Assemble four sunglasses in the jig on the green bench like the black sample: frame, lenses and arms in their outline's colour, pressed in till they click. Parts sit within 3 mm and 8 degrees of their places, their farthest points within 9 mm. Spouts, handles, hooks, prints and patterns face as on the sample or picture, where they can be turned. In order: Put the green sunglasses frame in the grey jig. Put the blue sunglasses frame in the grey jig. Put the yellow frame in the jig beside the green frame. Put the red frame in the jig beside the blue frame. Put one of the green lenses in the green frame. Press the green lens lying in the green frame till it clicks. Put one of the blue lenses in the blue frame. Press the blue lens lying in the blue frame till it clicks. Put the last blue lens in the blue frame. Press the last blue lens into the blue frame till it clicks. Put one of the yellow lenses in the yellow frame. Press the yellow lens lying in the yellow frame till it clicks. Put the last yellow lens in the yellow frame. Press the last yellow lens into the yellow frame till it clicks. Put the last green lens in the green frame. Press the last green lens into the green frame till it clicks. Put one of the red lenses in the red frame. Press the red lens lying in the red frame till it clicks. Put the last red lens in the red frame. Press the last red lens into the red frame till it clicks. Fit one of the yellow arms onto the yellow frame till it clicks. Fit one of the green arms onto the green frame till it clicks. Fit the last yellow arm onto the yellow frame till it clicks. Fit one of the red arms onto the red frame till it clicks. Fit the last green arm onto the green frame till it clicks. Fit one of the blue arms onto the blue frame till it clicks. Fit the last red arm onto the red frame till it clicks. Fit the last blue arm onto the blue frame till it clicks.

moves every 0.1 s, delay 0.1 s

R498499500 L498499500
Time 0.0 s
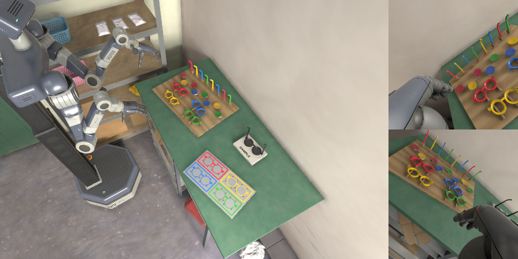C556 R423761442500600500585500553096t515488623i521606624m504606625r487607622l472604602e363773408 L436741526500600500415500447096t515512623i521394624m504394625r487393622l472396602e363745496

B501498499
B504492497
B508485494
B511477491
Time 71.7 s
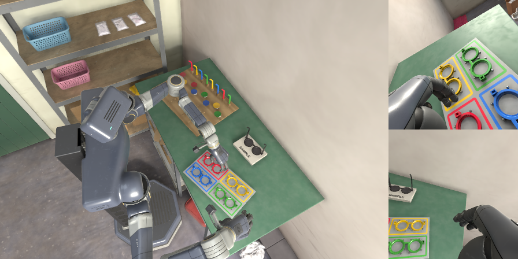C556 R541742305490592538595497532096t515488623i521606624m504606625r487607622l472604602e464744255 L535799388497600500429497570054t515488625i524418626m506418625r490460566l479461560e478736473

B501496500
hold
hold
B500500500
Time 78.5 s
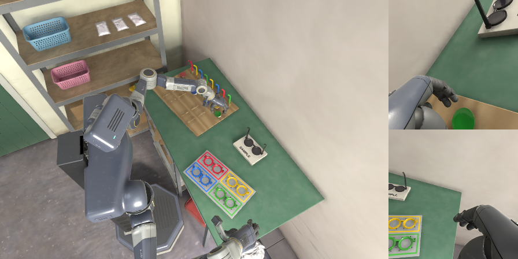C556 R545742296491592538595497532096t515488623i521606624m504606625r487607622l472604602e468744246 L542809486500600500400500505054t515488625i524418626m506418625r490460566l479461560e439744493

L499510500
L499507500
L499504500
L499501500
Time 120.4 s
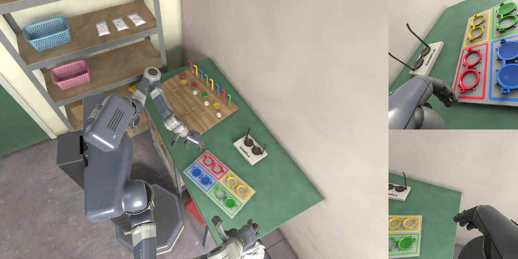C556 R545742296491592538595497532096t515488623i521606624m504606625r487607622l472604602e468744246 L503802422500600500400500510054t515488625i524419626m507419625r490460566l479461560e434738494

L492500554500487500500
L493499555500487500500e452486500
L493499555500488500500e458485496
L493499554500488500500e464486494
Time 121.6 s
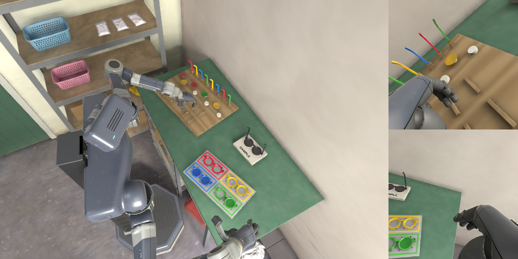C556 R545742296491592538595497532096t515488623i521606624m504606625r487607622l472604602e468744246 L493802495500600500412500453054t515488625i524419626m507419625r490460566l479461560e395724489

L493499554500488500500e502503501
L493499554500488500500e502502501
L493499553501487500500e505502502
L493499553501487500500e509506504
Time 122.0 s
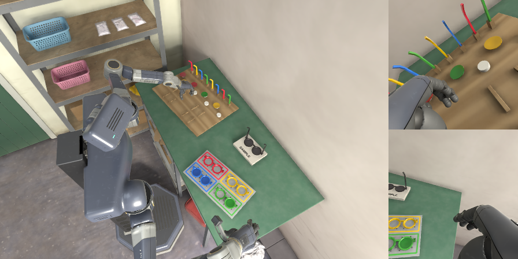C556 R545742296491592538595497532096t515488623i521606624m504606625r487607622l472604602e468744246 L490802520500600500423500437054t515488625i524419626m507419625r490460566l479461560e397725490

L493499554500487500500e512507505
L493499553500488500500e513508505
L493500551501488500500e515509505
L493502547501489500500e517509505
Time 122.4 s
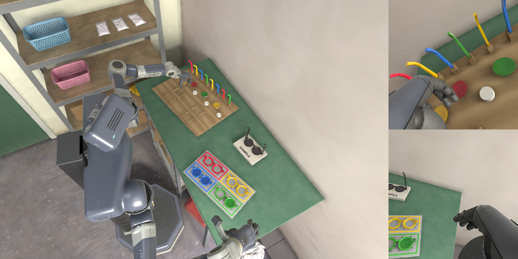C556 R545742297491592538595497532096t515488623i521606624m504606625r487607622l472604602e468744246 L487801544500600499436499423054t515488625i524419626m507419625r490460566l479461560e402729492

L494505539501491499500e517510505
L496509524501494499500e511511503
L498512509e507510502
L499507501
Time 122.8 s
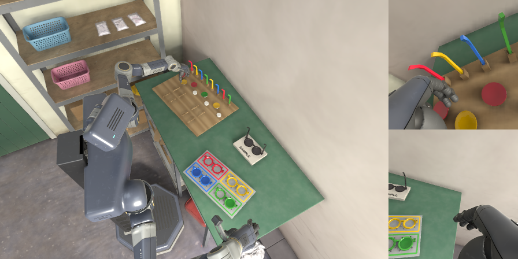C556 R545742297491592538595497532096t515488623i521606624m504606625r487607622l472604602e468744246 L485805558501600499446500416054t515488625i524419626m507419625r490460566l479461560e408734494

hold
L499499499
hold
hold
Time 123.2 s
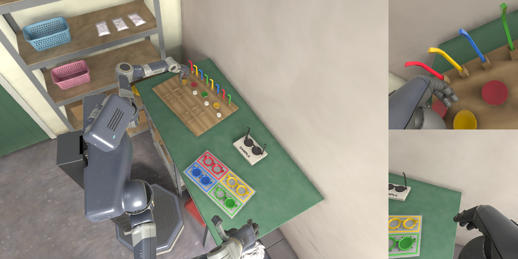C556 R545742297491592538595497532096t515488623i521606624m504606625r487607622l472604602e468744246 L485806558500600500446500416054t515488625i524419626m507419625r490460566l479461560e407734494

hold
hold
L499499498
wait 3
L499506499
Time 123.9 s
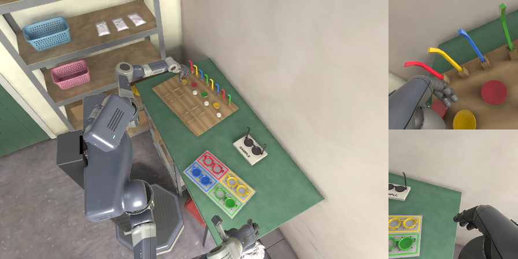C556 R545742296491592538595497532096t515488623i521606624m504606625r487607622l472604602e468744246 L485806558500600500446500416054t515488625i524419626m507419625r490460566l479461560e407734494

L498512499
L498513499
L498511499
L499507499
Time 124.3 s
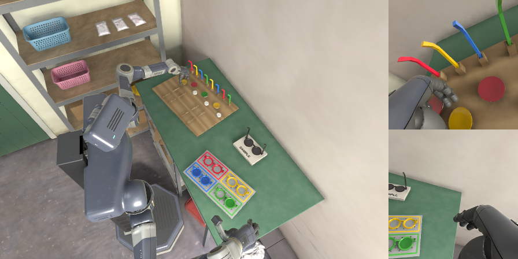C556 R545742297491592538595497532096t515488623i521606624m504606625r487607622l472604602e468744246 L485811557500600500446500416054t515488625i524419626m507419625r490460566l479461560e408737494

hold
hold
Lt500495500i500504500m500504500
Lt500494500i500505500m500505500
Li500505500m500505500
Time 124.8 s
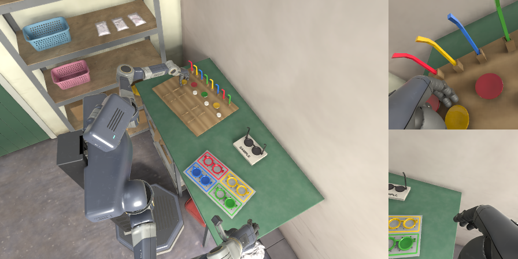C556 R545742296491592538595497532096t515488623i521606624m504606625r487607622l472604602e468744246 L485812557501600500446500416052t515487625i524420626m507420625r490460566l479461560e408737494

L499499500t500495500i500505500m500504500
Lt500498500i500502500m500501500l500500499
Lm500501500r500500499
Lt501497499i500501499m500502499r500499498l500500498
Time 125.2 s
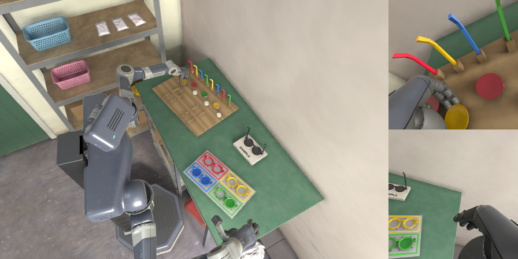C556 R545742297491592538595497532096t515488623i521606624m504606625r487607622l472604602e468744246 L485812557500600500446500416042t515482625i524425626m507425626r490460566l479461559e408737494

hold
Li500502500
Lt500497500
hold
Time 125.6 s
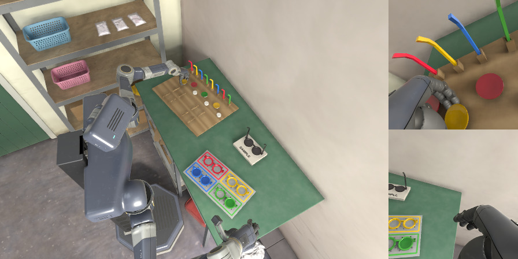C556 R545742297491592538595497532096t515488623i521606624m504606625r487607622l472604602e468744246 L485812557501600500446500416041t515482624i524426625m507425625r490459564l479461558e408737494

hold
hold
L499493499
L500486498
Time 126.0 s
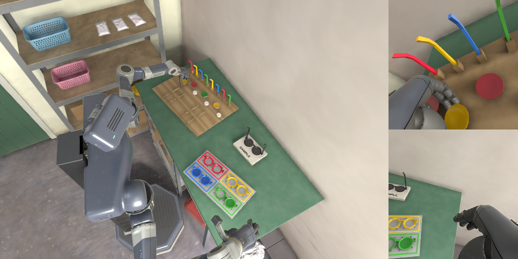C556 R545742297491592538595497532096t515488623i521606624m504606625r487607622l472604602e468744246 L485812557500600500445500416041t515482624i524426626m507425625r490459564l479461558e407737494

L502479491500501500500e498485500
L506478480500504501500e496482499
L511483468500506500500e494484498
L514491459500507500500e495488498
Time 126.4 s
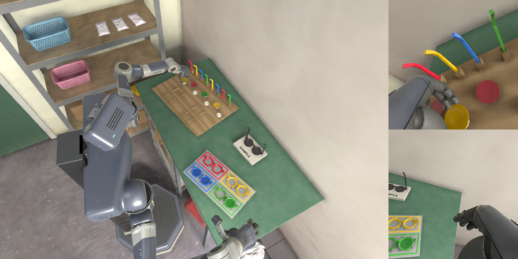C556 R545742297491592538595497532096t515488623i521606624m504606625r487607622l472604602e468744246 L487804551500600500442500418041t515482624i524426626m507425625r490459564l479461558e405730493

L516496454500509500500e496489498
L517498451500510500500e500491499
L517499450499509500500e503493500
L518500450499509500500e506495501
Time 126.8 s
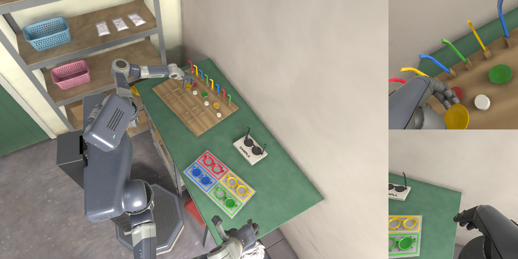C556 R545742296491592538595497532096t515488623i521606624m504606625r487607622l472604602e468744246 L495802531500600501432500427041t515482624i524426626m507425625r490459564l479461558e404726492

L518500450500509500500e507496501
L517499450500509500500e510498502
L517499451499510500500e513498502
L518500451499510500500
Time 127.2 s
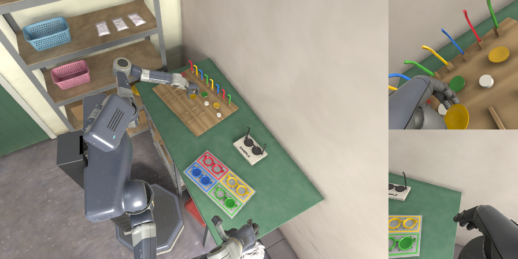C556 R545742296491592538595497532096t515488623i521606624m504606625r487607622l472604602e468744246 L503802509500600500422500437041t515482624i524426626m507425625r490459564l479461558e409724493

L518500451500509500500
L518499450500509500500e521503504
L517499450499510500500e527502502
L517500451499510500500e529503501
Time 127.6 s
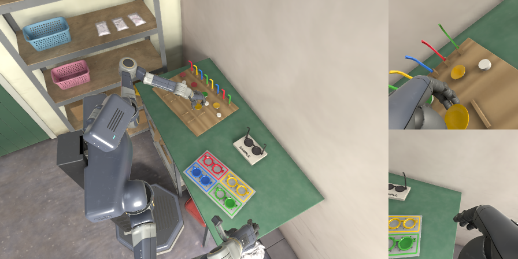C556 R545742296491592538595497532096t515488623i521606624m504606625r487607622l472604602e468744246 L512802487500600500414500449041t515482624i524426626m507425625r490459564l479461558e418725494

L517500450500509500500e530506501
L518499450500509499500e533506499
L518499451500509499500e536505497
L517499451500509500500e539505494
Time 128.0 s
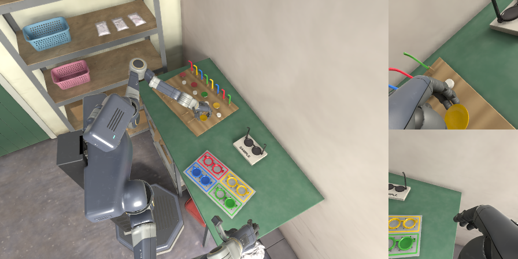C556 R545742296491592538595497532096t515488623i521606624m504606625r487607622l472604602e468744246 L520802464500600500407500462041t515482624i524426626m507425625r490459564l479461558e433728494

L517499451500510500500e539506492
L517500450499510500500e540506489
L517499451500509500500e540505487
L517499451500509500500e541506483
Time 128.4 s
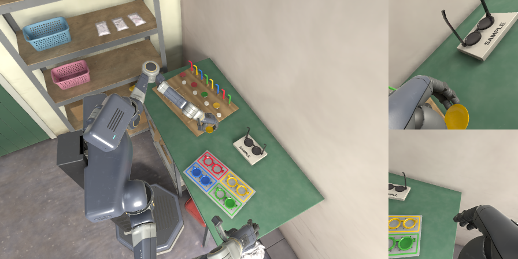C556 R545742296491592538595497532096t515488623i521606624m504606625r487607622l472604602e468744246 L529802442500600500403500476041t515482624i524426626m507425625r490459564l479461558e451730489

L517499451500509500500e541505479
L517500451500509499500e539505477
L517500451499509499500e537506474
L517499451499510500500e536504471
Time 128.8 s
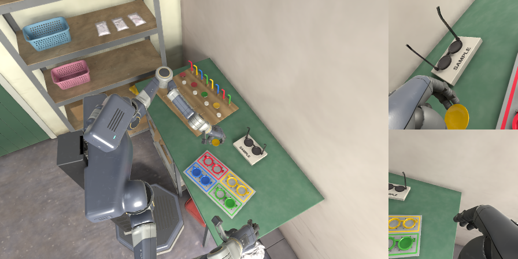C556 R545742296491592538595497532096t515488623i521606624m504606625r487607622l472604602e468744246 L537802420500600500401500490041t515482624i524426626m507425625r490459564l479461558e468732479

L517498451500510500500e534504469
L517499452500509499500e531504468
L517500452499509499500e529506465
L517499452499509499500e526505464
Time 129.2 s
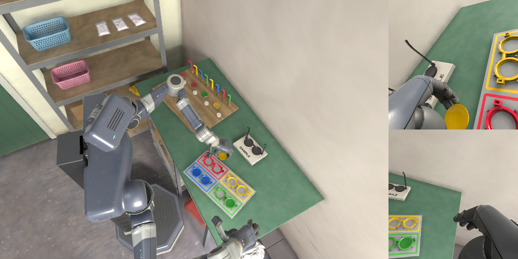C556 R545742296491592538595497532096t515488623i521606624m504606625r487607622l472604602e468744246 L545802398500600500400500505041t515482624i524426626m507425625r490459564l479461558e482734465

L516500454500509499500e523506464
L515501456500509500500e520506464
L513504461500508500500e516506467
L510509468500506499500
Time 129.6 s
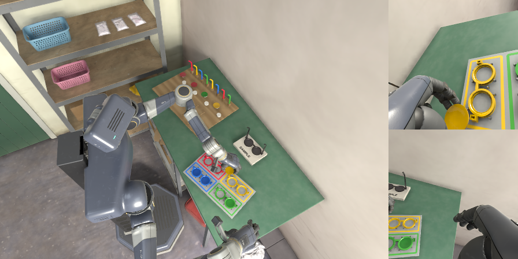C556 R545742296491592538595497532096t515488623i521606624m504606625r487607622l472604602e468744246 L553803377499600500402499518041t515482624i524426626m507425625r490459564l479461558e492736450

L506512482
L501512496
L499507502
hold
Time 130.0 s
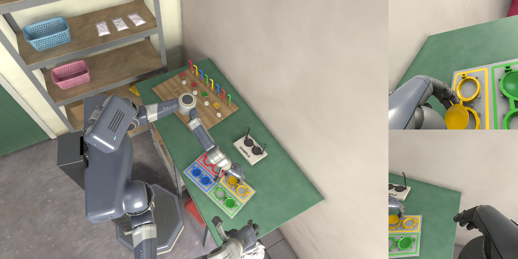C556 R545742296491592538595497532096t515488623i521606624m504606625r487607622l472604602e468744246 L556808371500600501402500522041t515482624i524426626m507425625r490459564l479461558e493740445

hold
hold
hold
hold
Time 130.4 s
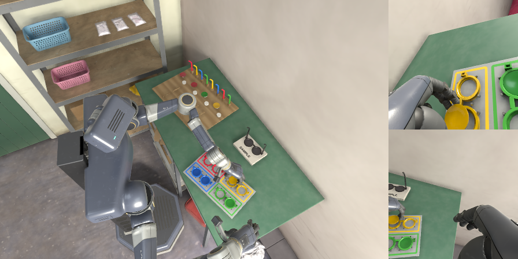C556 R545742296491592538595497532096t515488623i521606624m504606625r487607622l472604602e468744246 L556808371500600500402500522041t515482624i524426626m507425625r490459564l479461558e493740445

L498499501
L498499502
hold
hold
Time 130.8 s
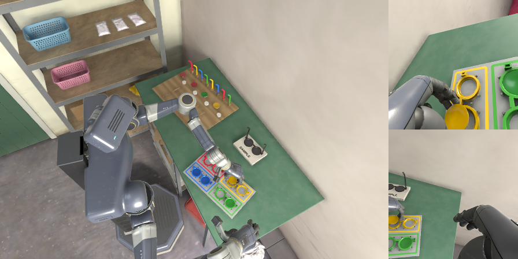C556 R545742296491592538595497532096t515488623i521606624m504606625r487607622l472604602e468744246 L556808371500600500402500522041t515482624i524426626m507425625r490459564l479461558e493740446

hold
L498503500
L498507500
L499508501
L499507501t499498500
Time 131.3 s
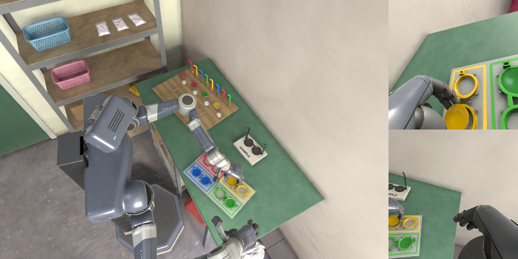C556 R545742296491592538595497532096t515488623i521606624m504606625r487607622l472604602e468744246 L556810371500600500402500522041t515482624i524426626m507425625r490459564l479461558e493741445

Lt500499500i500501500m500501500
Lt500501500i500499500m500499500
Lt501502500i500497500m500497500
L499500501t500503500i500496500m500496500
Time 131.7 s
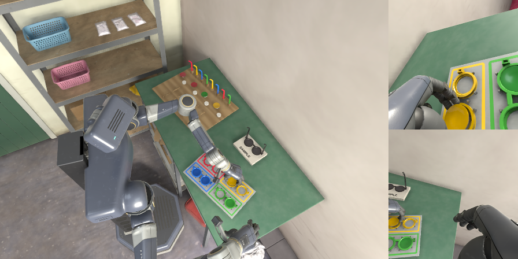C556 R545742296491592538595497532096t515488623i521606624m504606625r487607622l472604602e468744246 L555812371500600500402500522044t515483625i524425626m507424625r490459564l479461558e493742445

Lt500503500i500496500
Li500497500r500500501l500500501
Lt500501500
Lr500500502
Lr500501501l500500501
hold
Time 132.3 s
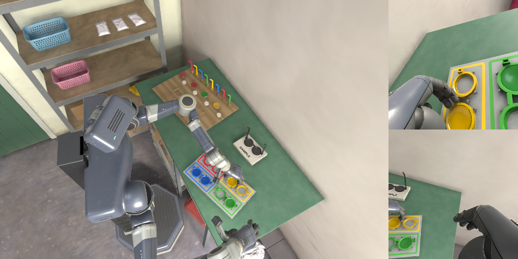C556 R545742296491592538595497532096t515488623i521606624m504606625r487607622l472604602e468744246 L556812371500600500402500522050t515486625i524421626m507421625r491460566l478461559e493742445

hold
L499498501t500499500i500501500
L499497501t500497500i499502500m500501500l501500499
L498496500t500498500l501500500
L498497500t500498500
Li500501500
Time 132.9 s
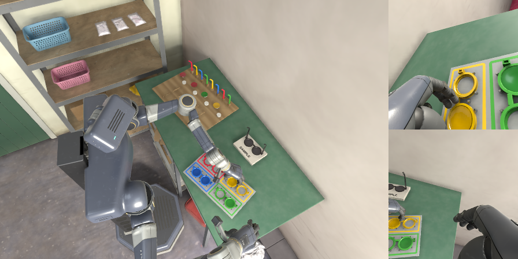C556 R545742296491592538595497532096t515488623i521606624m504606625r487607622l472604602e468744246 L555811371500600500402500522047t515484625i523422626m507422625r491460565l479461559e493742445

L499499501t500496500i500505500m500504501
Lt500488500i500513500m500512501
Lt500488500i500513500m500512500
Lt500489499i500507499m500507499
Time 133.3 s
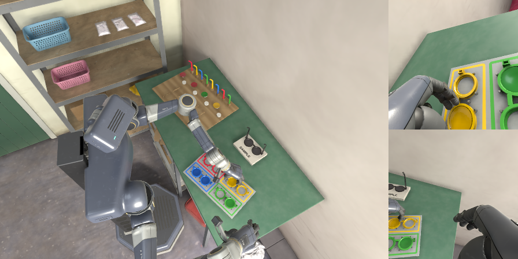C556 R545742296491592538595497532096t515488623i521606624m504606625r487607622l472604602e468744246 L555811371500600500402500522032t515477625i523431626m507429626r491460566l479461559e493742445

Lt500496499i500504499m500505499
Lt500500499m500502499
Lt500501500i500502500r499499499l500500499
Lt500501500i500499500r499500500l500501500
Li500499500l500500499
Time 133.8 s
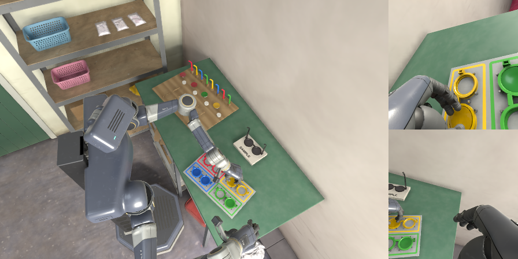C556 R545742296491592538595497532096t515488623i521606624m504606625r487607622l472604602e468744246 L555811371500600500402500522020t515471624i523436625m507436624r490460564l479461558e493742445

Lt500499500r500500499
hold
Ll500500499
hold
Lr500499499
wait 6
L500503501
L501507502e500502498
L500510501e500502498
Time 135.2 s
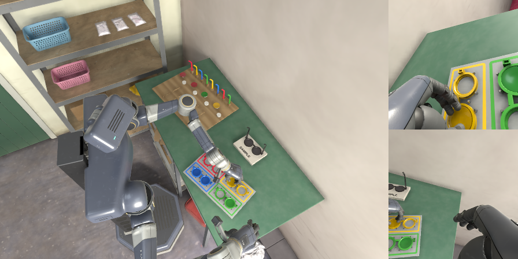C556 R545742296491592538595497532096t515488623i521606624m504606625r487607622l472604602e468744246 L556812371500600500402500522019t515471624i523436625m507436624r490459563l478461558e493742445

L499512501
L499515501m500500501
L499518502
L499519502
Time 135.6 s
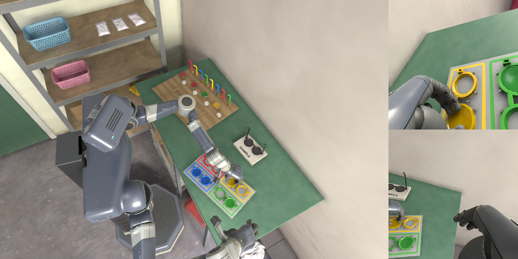C556 R544742296491592538595496532096t515488623i521606624m504606625r487607622l472604602e468744246 L556812371501600500402501522020t515472624i523437624m507437624r490459563l478461558e493742444

hold
hold
L498513502
L498508502
L498503502
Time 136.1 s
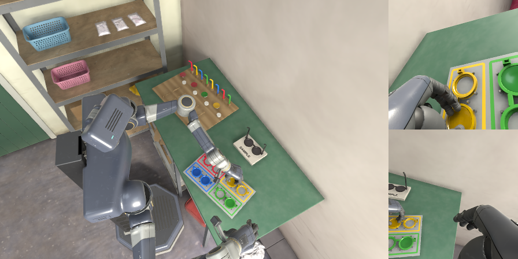C556 R544742296491592538595496532096t515488623i521606624m504606625r487607622l472604602e468744246 L556812371500600500402500522020t515472624i523437624m506437625r490459563l478461558e493742444

L498497502
L499491502t500503501i501495501m500496501r500500501
L499485503t500511501i501488501m500488501r500500502l500500501e500491502
L497480511500496500500t500516500i500484500m500484500l500500502e497486509
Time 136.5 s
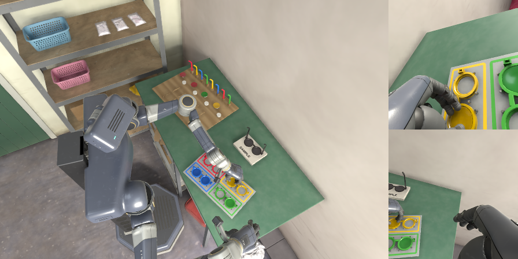C556 R545742296490592538595497532096t515488623i521606624m504606625r487607622l472604602e468744246 L556810371500600500402500522023t515472624i524434625m507434626r490459564l478461558e493740445

L495479521500491500500t500513500i500487500m500487500e495487514
L495485533499486500500r500501501e493490519
L495493543500483500500e489494523
L495496548500481500500e488495524
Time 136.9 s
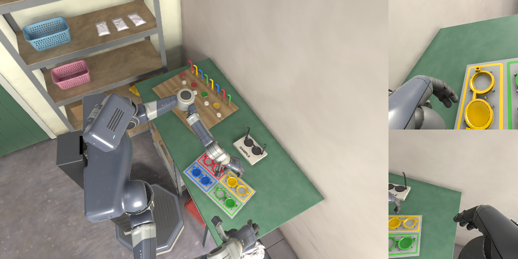C556 R545742296491592538595497532096t515488623i521606624m504606625r487607622l472604602e468744246 L555803382500600500400500506053t515487625i524419626m507419626r490460566l478461559e489736454

L494497549500480500500e487496524
L493499549500480500500e487498522
L493499549500480500500e486497521
L494500549501480500500e487498518
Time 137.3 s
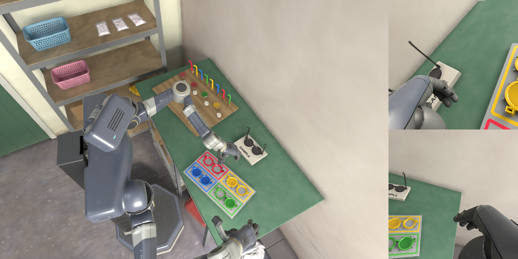C556 R545742296491592538595497532096t515488623i521606624m504606625r487607622l472604602e468744246 L552802404500600499403500475054t515488625i524419626m507419626r490460566l478461560e483734465

L494500549501479500500e487499517
Re501500500 L494499550500479501500e487498516
L494499550500480501500e486499516
Re501500500 L494499549500480500500e487499514
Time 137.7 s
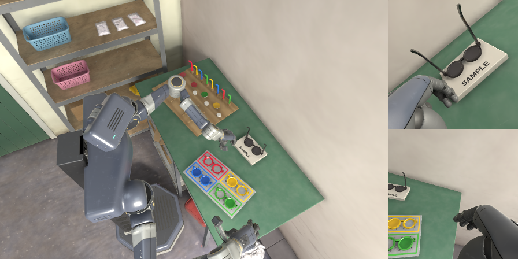C556 R545742296491592538595497532096t515488623i521606624m504606625r487607622l472604602e467744246 L550802426500600500416500446054t515488625i524419626m507419626r490460566l478461560e476733472

L494499549500480500500e487500513
L493500549500480500500e488500511
L494499549501480500500e490499509
L494499549501480500500e489501509
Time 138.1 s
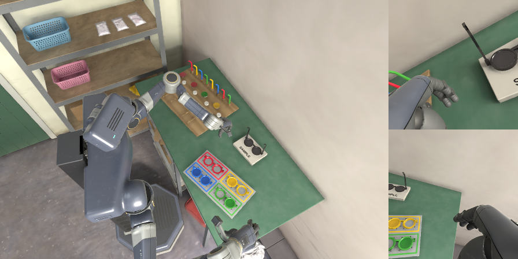C556 R545742296491592538595497532096t515488623i521606624m504606625r487607622l472604602e467744246 L547802448500600500436500423054t515488625i524419626m507419626r490460566l478461560e470733478

L494499549500480500500e490500508
L493499550500479500500e491502507
L494498550500479500500e495502504
L493500549500480500500e497504503
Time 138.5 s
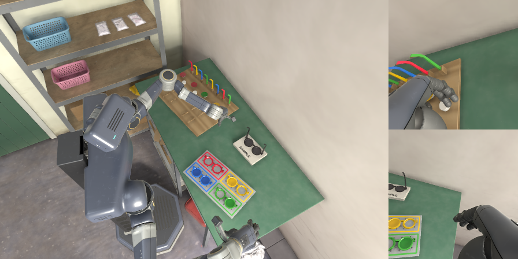C556 R545742296491592538595497532096t515488623i521606624m504606625r487607622l472604602e468744246 L545801470500600500464500407054t515488625i524419626m507419626r490460566l478461560e466733481

L494499549501480500500e497503502
L494499548500480500500e500503500
L494500546500481500500e502504499
L494503542501483500500e504504497
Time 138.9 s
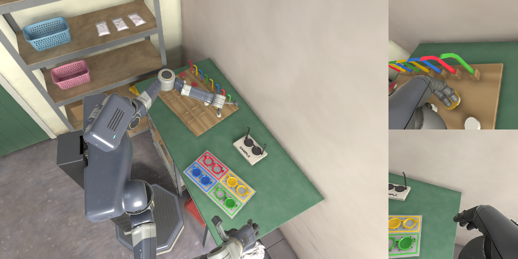C556 R545742296491592538595497532096t515488623i521606624m504606625r487607622l472604602e468744246 L542801492500600499494499400054t515488625i524419626m507419626r490460566l478461560e465735482

L495506535501485500500
L497509520500491500500
L498511507
L499507501
